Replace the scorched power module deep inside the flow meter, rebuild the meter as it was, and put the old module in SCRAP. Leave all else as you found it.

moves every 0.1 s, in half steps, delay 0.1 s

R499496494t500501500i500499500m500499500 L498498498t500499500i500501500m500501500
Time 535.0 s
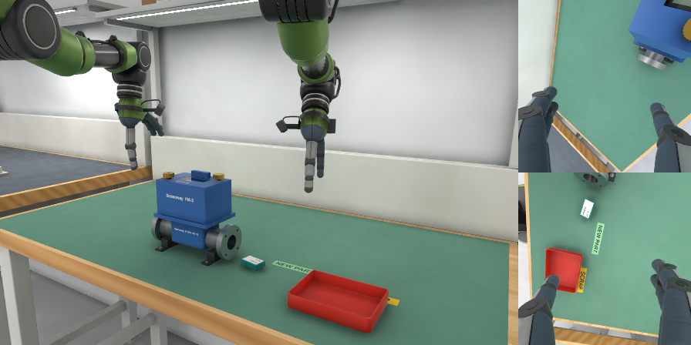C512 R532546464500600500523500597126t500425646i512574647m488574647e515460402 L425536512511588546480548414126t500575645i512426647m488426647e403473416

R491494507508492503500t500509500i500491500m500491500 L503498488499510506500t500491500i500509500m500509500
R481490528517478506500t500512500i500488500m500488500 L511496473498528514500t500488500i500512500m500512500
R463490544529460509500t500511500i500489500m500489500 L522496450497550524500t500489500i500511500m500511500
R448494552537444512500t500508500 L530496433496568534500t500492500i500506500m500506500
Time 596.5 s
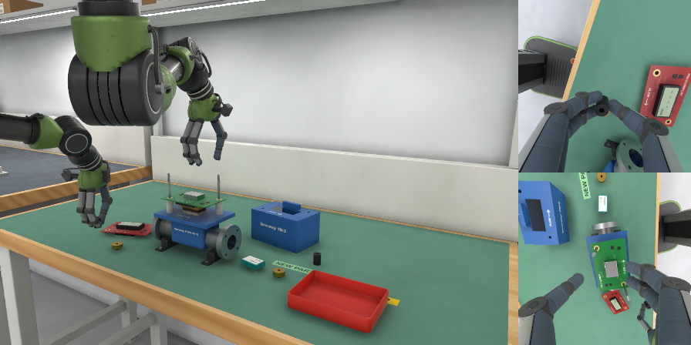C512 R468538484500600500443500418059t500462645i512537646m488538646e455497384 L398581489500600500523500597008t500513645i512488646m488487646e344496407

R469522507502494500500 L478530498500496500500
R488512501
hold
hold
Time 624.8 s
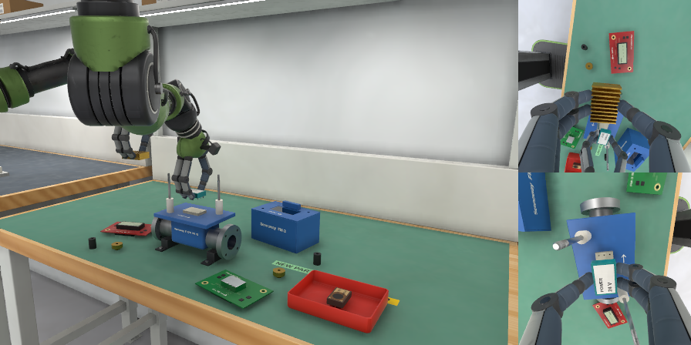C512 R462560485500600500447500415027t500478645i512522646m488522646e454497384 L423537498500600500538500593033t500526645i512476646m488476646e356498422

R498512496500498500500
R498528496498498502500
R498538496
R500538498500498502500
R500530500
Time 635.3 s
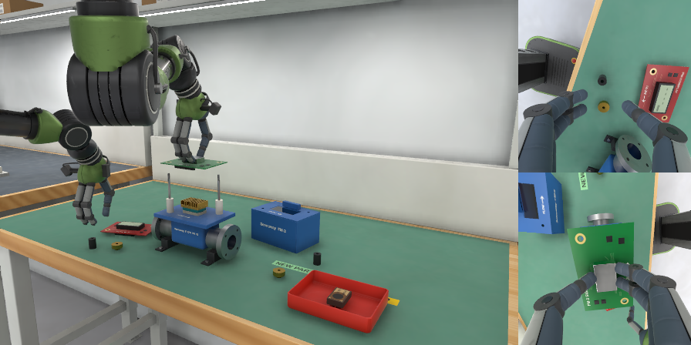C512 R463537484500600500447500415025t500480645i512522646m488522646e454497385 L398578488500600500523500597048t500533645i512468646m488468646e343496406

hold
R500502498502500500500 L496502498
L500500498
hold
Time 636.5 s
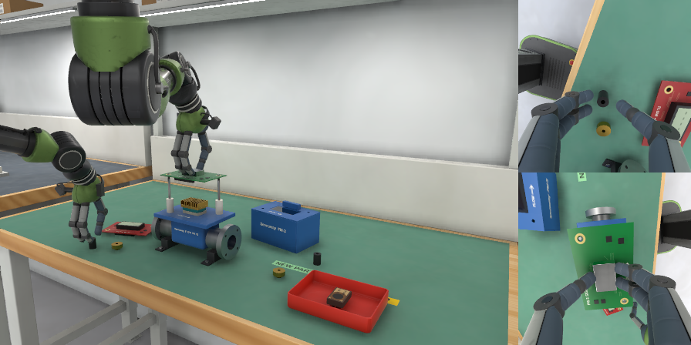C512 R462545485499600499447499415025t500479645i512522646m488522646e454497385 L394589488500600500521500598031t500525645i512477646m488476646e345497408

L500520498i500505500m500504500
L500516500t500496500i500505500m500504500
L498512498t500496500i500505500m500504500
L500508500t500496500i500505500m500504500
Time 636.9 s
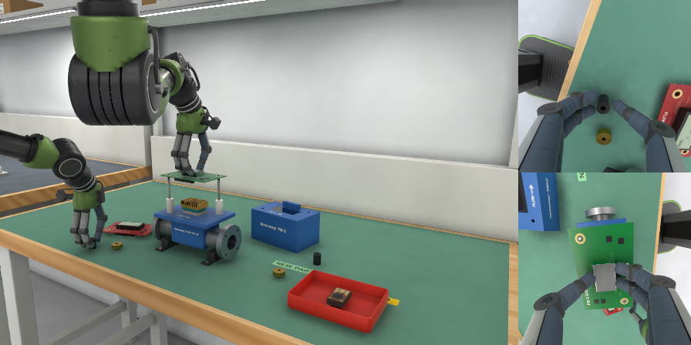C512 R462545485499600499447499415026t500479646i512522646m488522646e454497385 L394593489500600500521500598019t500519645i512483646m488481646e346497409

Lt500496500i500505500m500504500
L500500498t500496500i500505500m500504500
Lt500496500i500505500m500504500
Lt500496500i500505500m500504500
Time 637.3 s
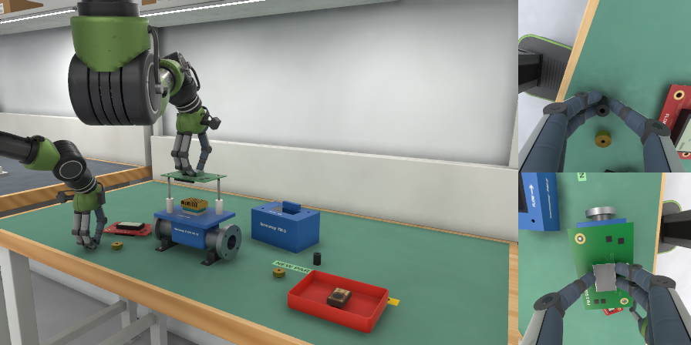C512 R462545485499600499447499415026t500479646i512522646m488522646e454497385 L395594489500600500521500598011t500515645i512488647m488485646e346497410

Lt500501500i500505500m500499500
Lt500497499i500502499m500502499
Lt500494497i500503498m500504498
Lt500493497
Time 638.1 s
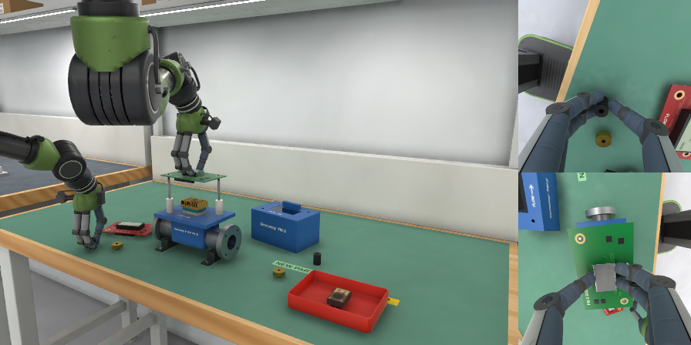C512 R462545485499600499447499415026t500479646i512522646m488522646e455497385 L395594488500600500521500598007t500513645i512490646m488486647e346497410

hold
Lt500494498i500505498
Lm500505498
R500502498t500512496i500490497m500490497
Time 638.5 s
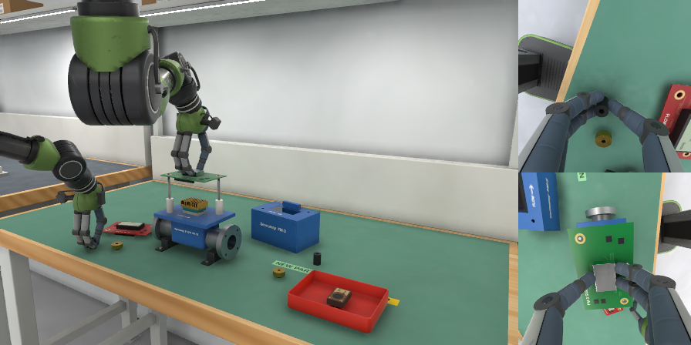C512 R462545485499600499447499415026t500479646i512522646m488522646e454497385 L395594488500600500521500598007t500513645i512490646m488487646e346497410

R500506496t500514495i500488496m500489496
R500510496502502498500t500515495m500488496 Lm500506498
R499510494
R498508496 Lt500493498
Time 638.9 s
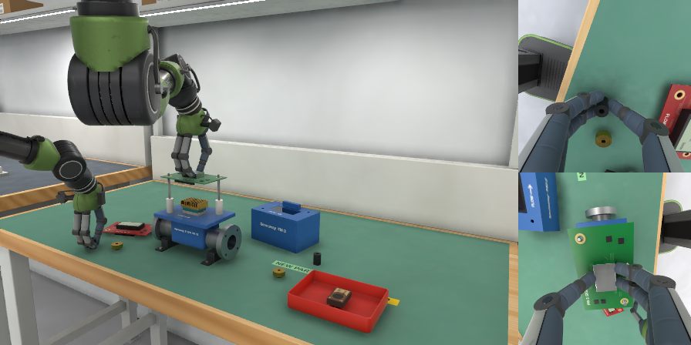C512 R462547485500600500446500416025t500480645i512521646m488521646e454497384 L395594488500600500521500598007t500513645i512490646m488487646e346497410

R500504498
R500504500 Li500506498
R500504500
R498504498 Lt500493497
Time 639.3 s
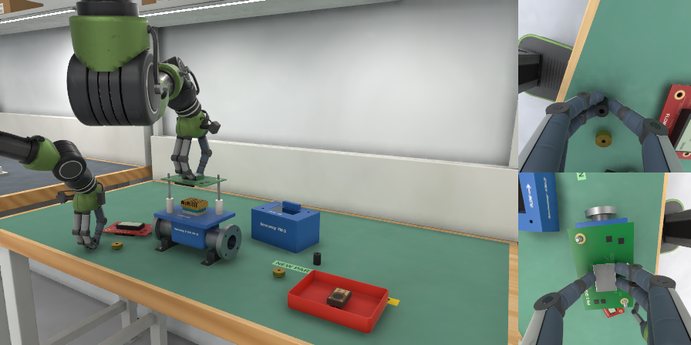C512 R462548485500600500446500416025t500480645i512521646m488521646e454497384 L395594488500600500521500598007t500513645i512490646m488487646e346497410

hold
hold
R500500498
hold
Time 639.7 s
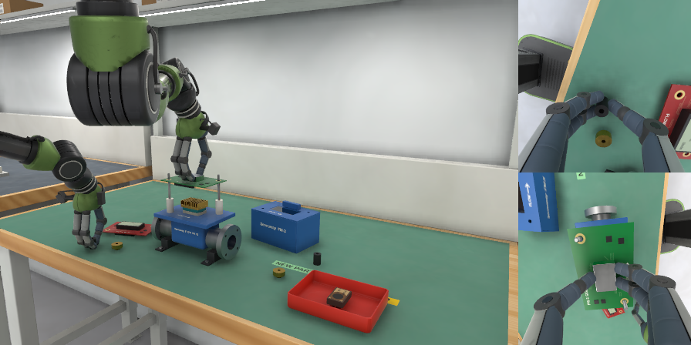C512 R462548485500600500446500416025t500480645i512521646m488521646e454497384 L395594488500600500521500598007t500512645i512490646m488487646e346497410

hold
R500516498
R500536498
R500552498
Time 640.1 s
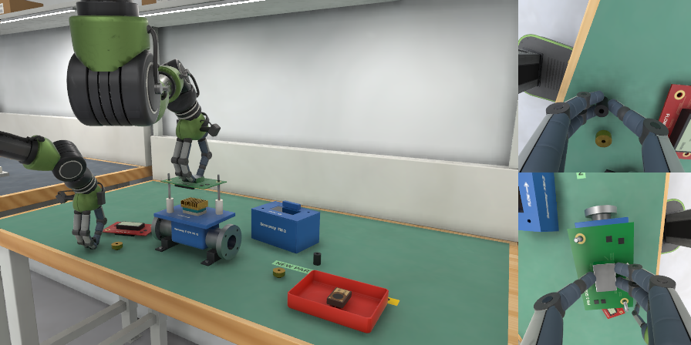C512 R462550485500600500446500416025t500480645i512521646m488521646e454497384 L395594488500600500521500598007t500512645i512490646m488487646e346497410

R498554498
R498542498
R498530498
R500516498
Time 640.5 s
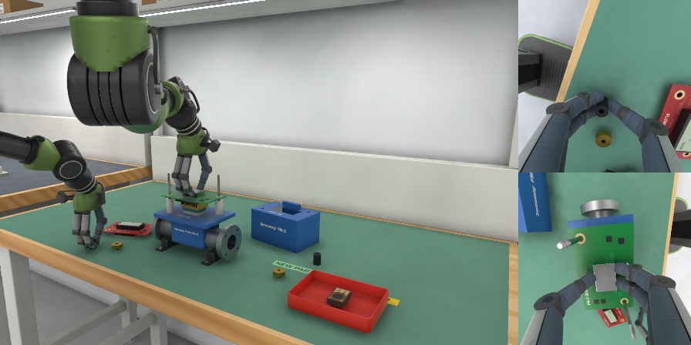C512 R462559485500600500446500416025t500480645i512521646m488521646e454497384 L395594488500600500521500598007t500512645i512490646m488487646e346497410

hold
hold
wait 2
Rt500511496i500491497m500491497
R500498498t500504499i500497499m500497499 L500496498
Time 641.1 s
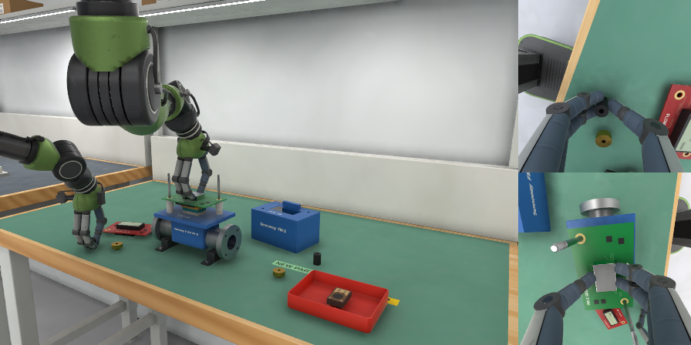C512 R462560485500600500446500416025t500480645i512521646m488521646e454497384 L395594488500600500521500598007t500512645i512490646m488487646e346497410

Rt500499500i500501500m500501500 L500482498
R500496498t500498500i500502500m500502500 L504466498500502500500
R498490498t500497500i500503500m500503500 L510452497
R498480498t500496500i500504500m500504500 L518444498500504500500
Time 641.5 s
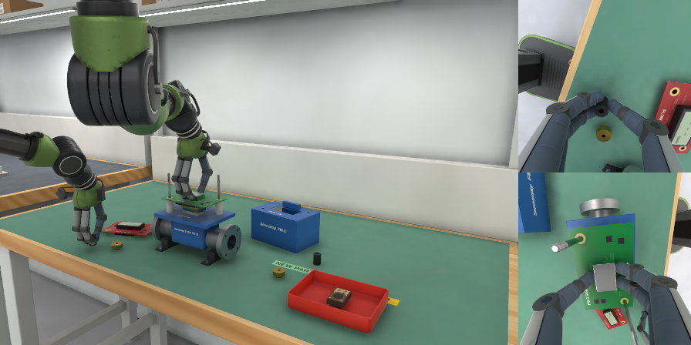C512 R462560485500600500446500416029t500477646i512523646m488524646e454497384 L395591488500600500521500598007t500512645i512490646m488487646e346497409

R498460498t500492500i500506500m500506500 L528436497500506500500
R500440498t500494500i500504500m500504500 L534432498500508500500
R500418498 L541428497500508500500
R506406497 L545426497500508500500
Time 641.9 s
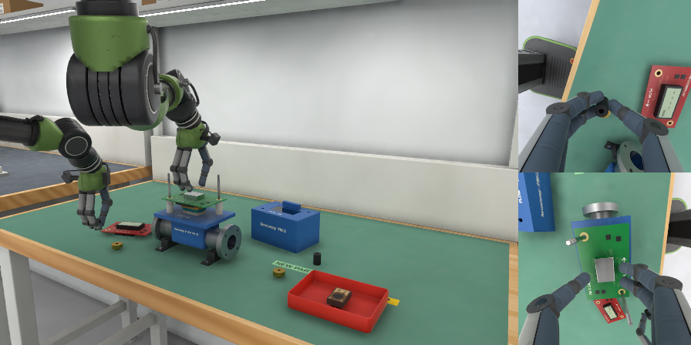C512 R462550485500600500446500416042t500470646i512529646m488529646e454497384 L401578488500600500525500597007t500512645i512490646m488487646e343496408

R533414490500506500500 L547426497500508500500
R567432481500512500500 L547426497500510500500
R598462471500520500500 L547428497500510500500
R614484467500524500500 L547426497500510500500m500507498
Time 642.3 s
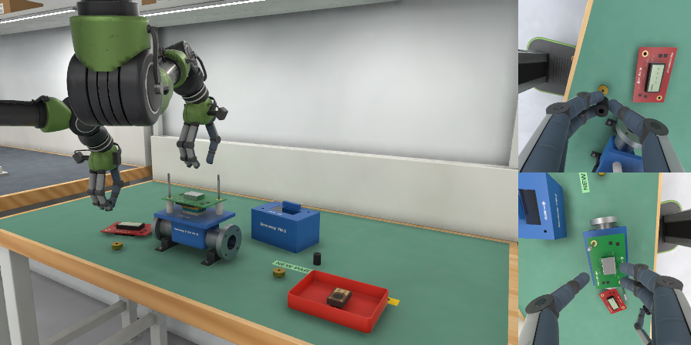C512 R469538483500600500443500418042t500470646i512529646m488529646e455497384 L408567488500600500530500595007t500512645i512490646m488487646e343497409

R625506464500526500500 L549426497500508500500
R625520466500524500500 L549426497500508500500
R620536467498524498500 L549430497498510500500
R616548469498524498500 L551430498498510500500
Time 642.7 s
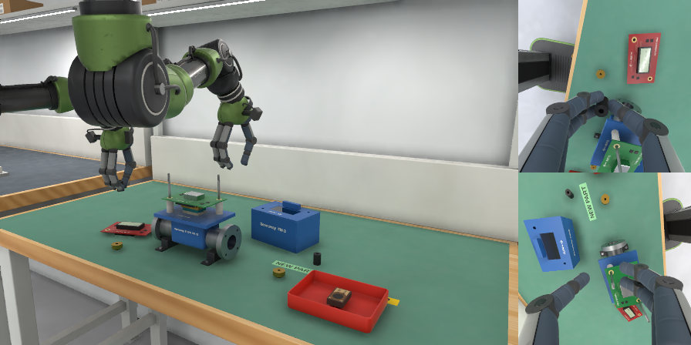C512 R491540478499600500431499427042t500470646i512529646m488529646e457498382 L416554488500600501535500594007t500512645i512490646m488487647e346497413

R610562470500522498500 L553434498500510500500
R604572469500520498500 L559438497500512500500
R598580471500520498500 L563446495500512500500
R596584473500520498500 L569452496500514500500
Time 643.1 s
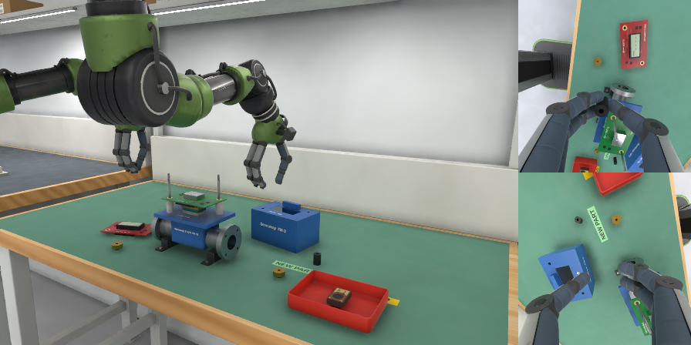C512 R510551473499600500422499437042t500470646i512529646m488529646e459497383 L426543488500600500541500591007t500512645i512490646m488487647e351498418

R591590474500518498500 L573466498500514498500
R587594476500518498500 L575482498500514498500
R579596477500516498500 L567498497498514500500
R571594478500514498500 L555506496498512500500
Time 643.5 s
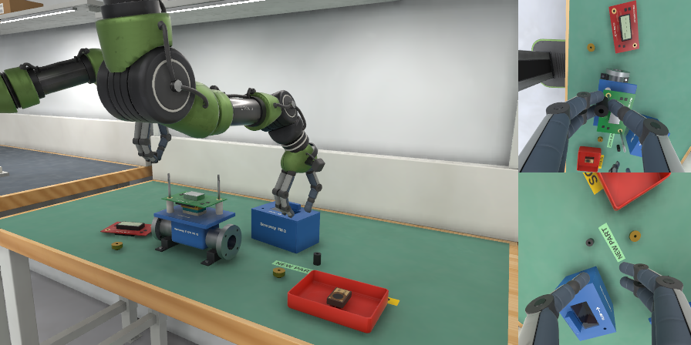C512 R527567468499600500415499447042t500470646i512529646m488529646e463497388 L439537487500600500549500587007t500512645i512490646m488487647e359498424

R556582482502512498500 L539516496500508500500
R542562487502508498500 L523522497500504498500
R521534492 L510518497
R507514495500502498500
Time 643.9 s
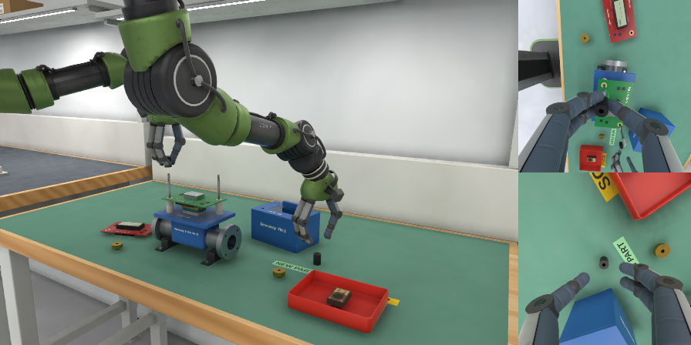C512 R537581466499600500412500452042t500470646i512529646m488529646e470495393 L446540487500600500553500585007t500512645i512490646m488487647e364497427

hold
Lt500494498m500508497
hold
hold
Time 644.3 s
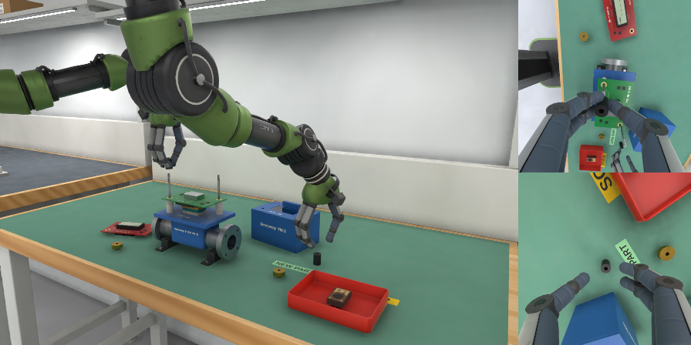C512 R537582465500600500412500453042t500470646i512529646m488529646e471494394 L447541487500600500553500585007t500513645i512490646m488487647e364497427

hold
L498498500
L496498502
hold
hold
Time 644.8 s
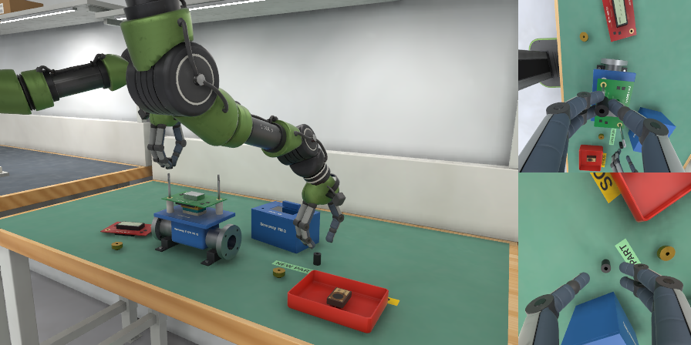C512 R537582465500600500412500453042t500470646i512529646m488529646e471494394 L446541487500600500553500585007t500513645i512491646m488487646e364497427

hold
R498512500t500505500i500496500m500496500 L498504500496500502500
R498528502m500495500 L496508500492500501500
R498538502t500506500i500496500 L498514502
R498538500t500506500i500496500m500495500 L496518502
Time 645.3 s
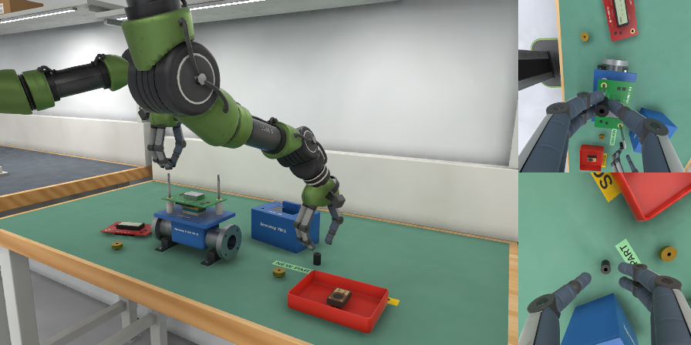C512 R537584465500600500412500453036t500473646i512526646m488526646e472494395 L446542487500600498553502585007t500513645i512491646m488487646e365497428

R498534500t500506500i500496500m500496500 L498520500
R498528498500500500500t500506500i500496500m500496500 L496518498
R498522498t500506500i500496500m500496500
R498516498t500506500i500496500m500496500
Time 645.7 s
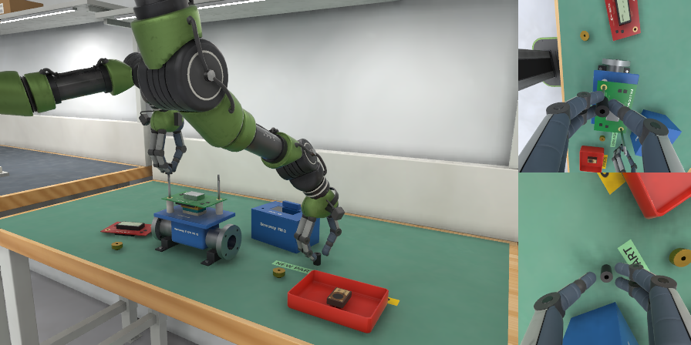C512 R537591466500600500412500453025t500480646i512522646m488521646e474493398 L446545488500600496553503585007t500513645i512491646m488487646e365497428

Rt500506500i500496500m500496500
R498504500t500506500i500496500m500496500
Rt500506500i500496500m500496500
Rt500506500i500496500m500496500
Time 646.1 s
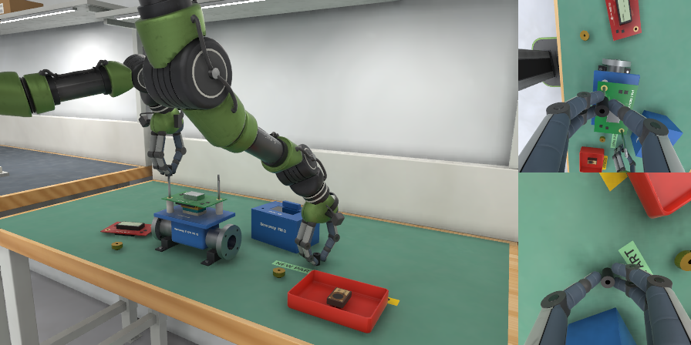C512 R537594466500600500412500453012t500488646i512517646m488517646e475492400 L446546488500600496553503585007t500513645i512491646m488487646e365497428

Rt500501499i500496500m500501500
Rt500500499i500499500
Rt500505498i500498499m500496499
R498498498t500509497i500497498m500493498 L498502498
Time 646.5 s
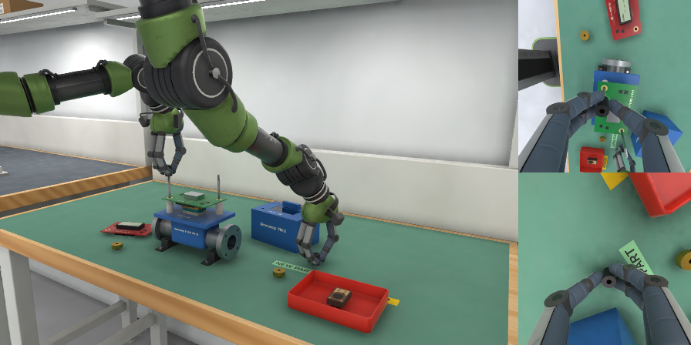C512 R537594466500600500412500453010t500489646i512515647m488517647e475492400 L446546488500600496553503585007t500513645i512491646m488487646e365497428

Rt500508497 L498516498
Ri500496498 L498532498
Rt500506498i500495499 L498544500
L498548500
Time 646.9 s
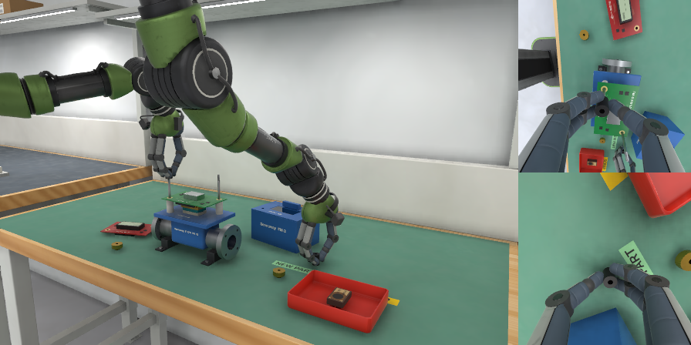C512 R537594466500600500412500453007t500492645i512515646m488516647e475492400 L446548488500600496553503585007t500513645i512491646m488487646e365497427

L498548500500500500500
L498546498
L498536498
L498526498
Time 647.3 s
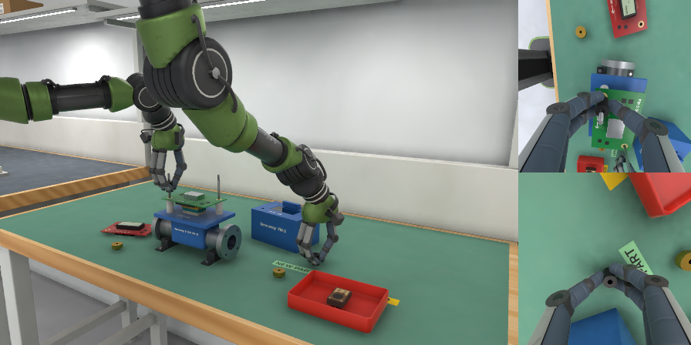C512 R537594466500600500412500453007t500491646i512515646m488516647e475492400 L446558488499600496553504585007t500513645i512491646m488487646e365497428

hold
hold
hold
R498480500 Lt500495498i500504498m500505498
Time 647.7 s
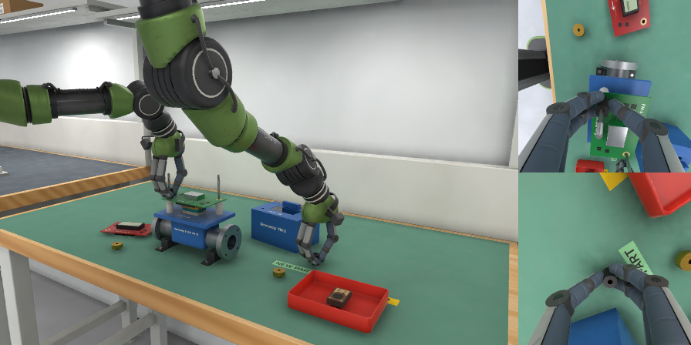C512 R537594466500600500412500453007t500491646i512515646m488516647e475492400 L446560488499600496553504585007t500513645i512491646m488487646e365497428

R494458501 L498500500t500498499i500501499m500502499
R488438503500498500500 Lt500501500i500499500m500499500
R479426504500494500500 L498498500t500502500i500498500m500498500
R469418507500492500500 L498492498t500504500i500497500m500497500
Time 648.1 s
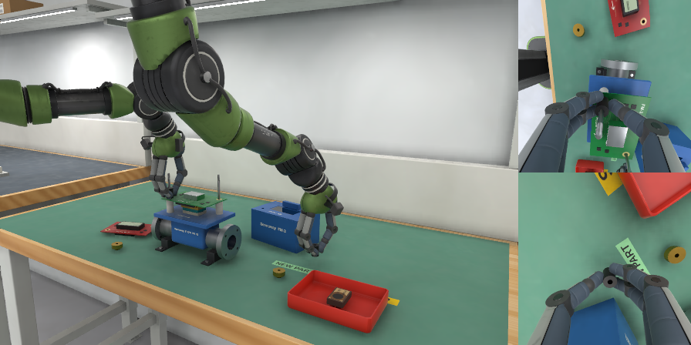C512 R536585466500600500412500452007t500491646i512515646m488516647e471494395 L446560488499600496553504585010t500514645i512489646m488486646e365497428

R463412510500490500500 L498480498t500504500i500496500m500496500
R456410513500490500500t500507497i500494498m500493498 L498460498t500512500i500484500m500488500
R454412513500488500500t500508497m500492498 L496442500t500519500i500478500m500481500
R446416514500486500500m500492497 L498420500t500519500i500479500m500482500
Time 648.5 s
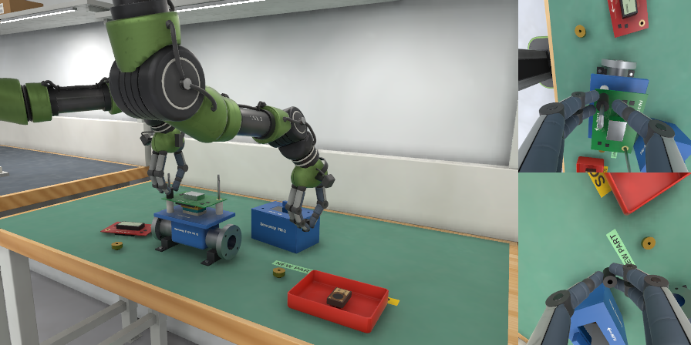C512 R530571468500600500415500448007t500491646i512515646m488516647e466496390 L446556488500600496553503585025t500522645i512480646m488478647e365497428

R440422517500486502500 L494408503
R433426519500484502500i500493497 L476412517500494500500t500506500
R429430520500482502500 L452432537502488500500
R425434522500482500500 L429470556502480500500
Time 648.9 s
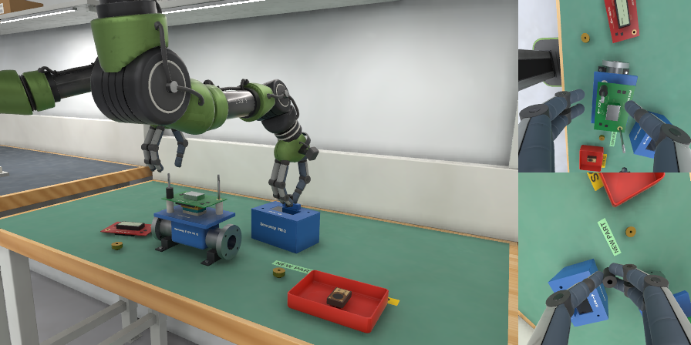C512 R519558471500600500420500440007t500491646i512514646m488515646e462497386 L444541489500600496551503586057t500538645i512464646m488464646e365497428

R423436523500482500500 L416510567502478502500
R421440523500480500500 L416548567502478502500
R421442523500480500500 L423576562504480500500
R417446523500480502500t500507497i500495499m500494498 L431592555504482500500
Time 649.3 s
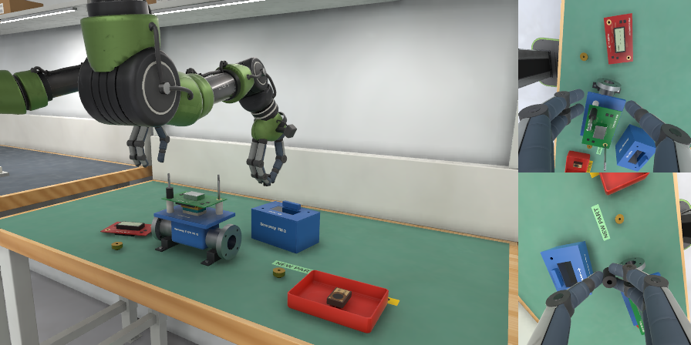C512 R504545476501600500429501430007t500491646i512514646m488515646e459497384 L429546502500600497539503592057t500538645i512463646m488463646e361498427

R415452523500480502500t500506497i500496499 L438600549504484500500
R413462524500478502500 L441602546504484500500
R413472524500478500500m500495498 L443604544504486500500
R419484525500478500500 L445602544502486500500
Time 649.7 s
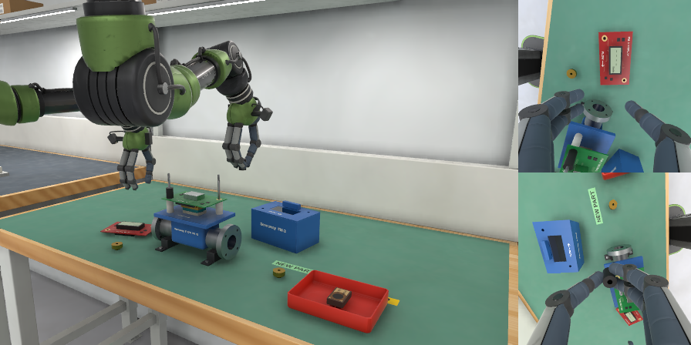C512 R489538480500600500438500421007t500491645i512515646m488516646e457497384 L418564511500600499529501596057t500538645i512463646m488463646e360498427

R427496520500482502500 L447596542502486500500
R446510516500486502500 L456580535502488500500
R463520510500490502500 L465562524502490500500
R479516504 L480534514
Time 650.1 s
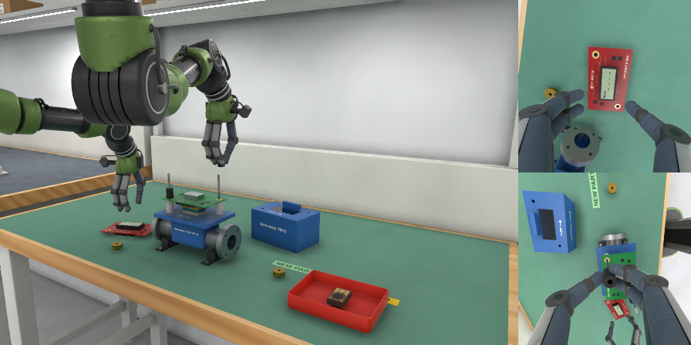C512 R479539484500600500446500416007t500491645i512515646m488516646e456497385 L411578517500600499523501597057t500538645i512463646m488463646e361497431

hold
R498500498 L498502500
hold
hold
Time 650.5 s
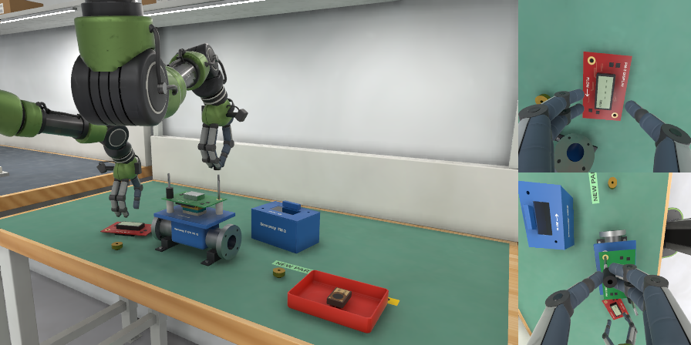C512 R478540484500600500447500415007t500491645i512515646m488516646e456497385 L409581519500600500521501598057t500538645i512463646m488463646e362497432

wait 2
R502504502498500502500 L500518498t500495500i500505500m500505500
R504508504494500503500t500505498i500495498m500494498 L500536498
R504514504 L500548498t500495500i500505500m500505500
R502518502 L500546500502500498500t500495500i500505500m500505500
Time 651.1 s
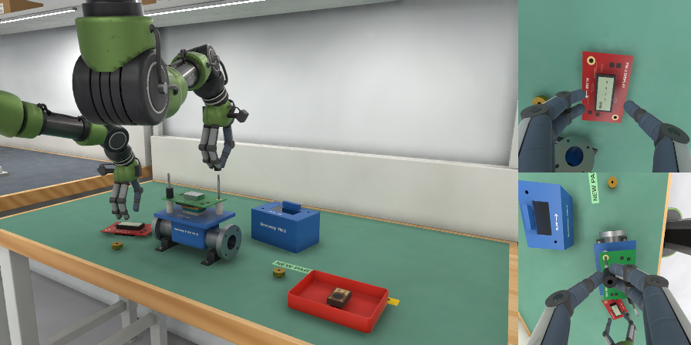C512 R478541484499600498447498415007t500491645i512515646m488516646e456497386 L409584519500600499521501598051t500535645i512466646m488466647e362497433

R500520500 L500538498t500495500i500505500m500505500
R500516498 L498528498t500495500i500505500m500505500
R498510496 L500514498t500495500i500505500m500505500
L498506498t500495500i500505500m500505500
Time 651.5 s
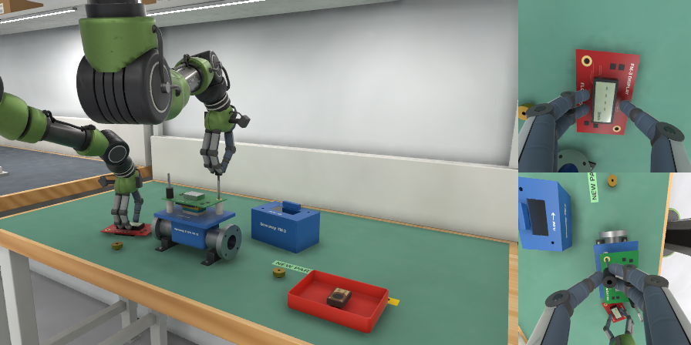C512 R478544485498600497447496415007t500491645i512515646m488516646e457497387 L409591519500600500521500598041t500529645i512471646m488472647e364496436

Lt500495500i500505500m500505500
Lt500495500i500505500m500500501
Lt500501500i500505500m500499500
Lt500498499i500502499m500502499
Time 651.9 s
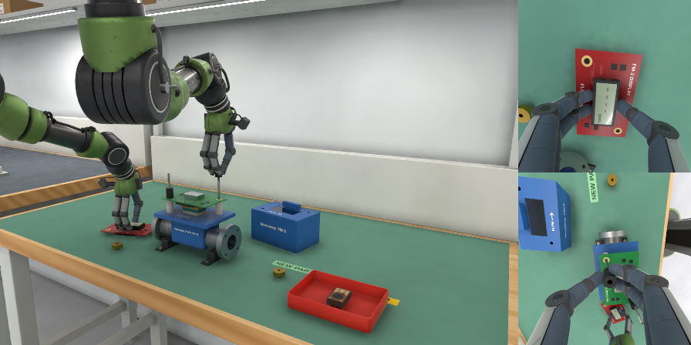C512 R478545485498600497447496415007t500491645i512515646m488516646e457497387 L409592519500600500521500598032t500525646i512476647m488475647e364496436

Lt500494498i500504499m500505499
R500502498 Lt500490497i500505498m500507498
R500514498
R500530498 Li500506499
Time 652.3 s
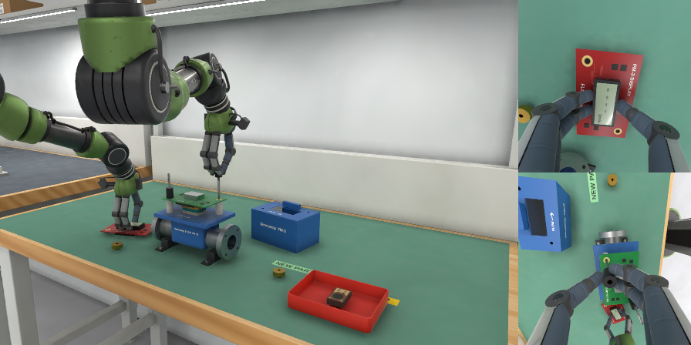C512 R478545485498600497447496415007t500491645i512515646m488516646e457497387 L409592519500600500521500598030t500524645i512477646m488477646e364496436

R498544498
R498550498
R498550498
R500546498
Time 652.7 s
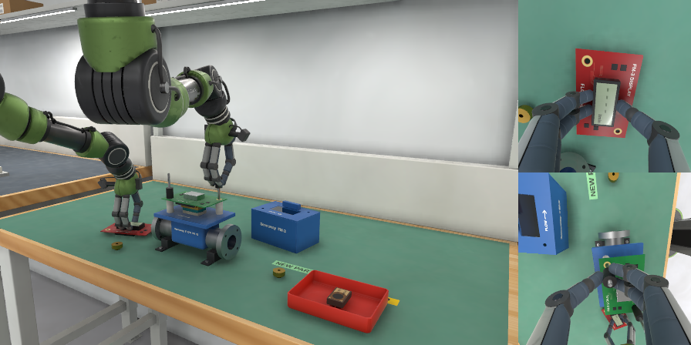C512 R478553485498600497447496415007t500491645i512514646m488516646e457497386 L409592519500600500521500598030t500524645i512477646m488477646e364496436

R500536498
R500524498
R500512498
hold
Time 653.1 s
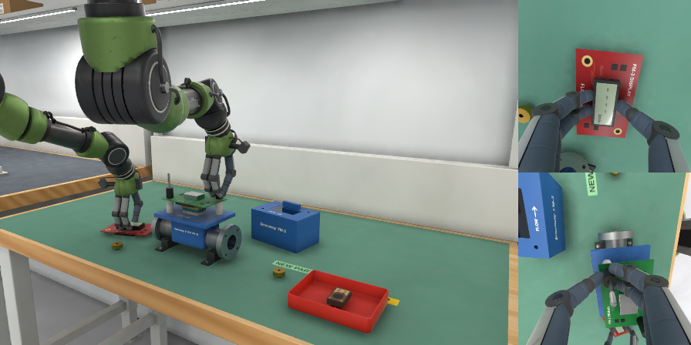C512 R478560485498600497447496415007t500491645i512514646m488516646e457497386 L409592519500600500521500598030t500524645i512477646m488477646e364496436

hold
Rt500504499i500496499m500496499 L500476498t500490497i500507498m500507498
R498498498t500501500i500499500m500498500 L504450496t500486496i500511497m500510497
Rt500499500i500501500m500501500 L511420491500502500500m500511497
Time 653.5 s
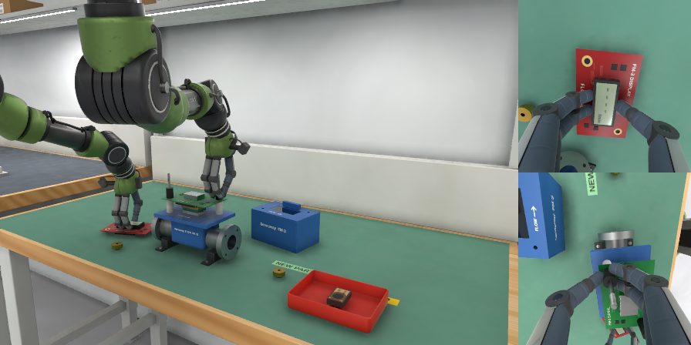C512 R478560485498600497447496415008t500491646i512515646m488516647e457497386 L409589519500600500521500598029t500523645i512477646m488477646e363497435

R498498498t500498500i500502500m500502500 L520402486500504500500
R500492498t500497500i500503500m500504500 L526390481
R500480498t500496500i500504500m500504500 L531384479500506500500
R500460500t500484500i500512500m500512500 L533384478500506500500
